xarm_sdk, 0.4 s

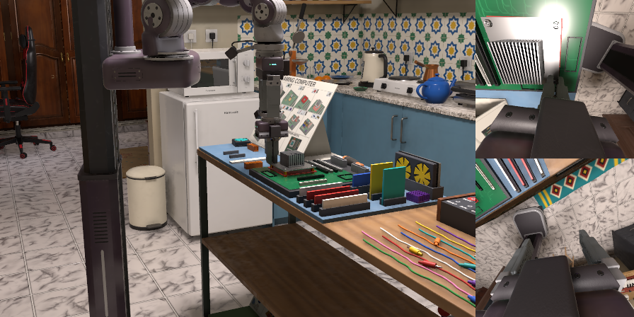R 291 -380 295, 0 0 -100, 0 -100 0, 94. L 375 33 68, 1 0 -100, -99 -11 -1, 8. Base. Camera 40 -1747 512, 12 96 -24, 99 -13 -1
right.set_servo_cartesian([290.9, -380.2, 295.3, -179.8, 0.1, 0.0])
right.set_gripper_position(850)
left.set_servo_cartesian([375.3, 33.4, 68.1, -179.6, -0.3, -83.8])
left.set_gripper_position(70)
base.move(0.0, 0.0, 0.0)

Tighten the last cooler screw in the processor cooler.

right.set_servo_cartesian([291.6, -379.5, 295.3, -179.9, 0.1, 0.0])
left.set_servo_cartesian([375.1, 37.1, 68.3, -179.7, 0.0, -136.2])
left.set_gripper_position(0)
